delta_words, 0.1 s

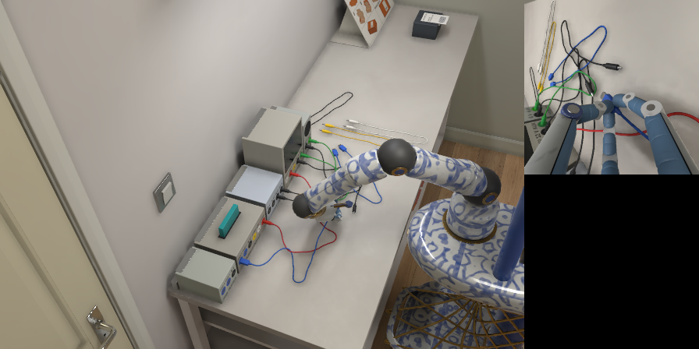R 129 1421 1226, 40 73 56, -42 69 -59, 7, tips 0 -5 143, 13 3 146, -15 4 146. Base. Camera 2287, -6 71 70, 100 8 0

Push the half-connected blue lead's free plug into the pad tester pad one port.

R up 5 close 7t500501499i486497494m513497494 B500500500
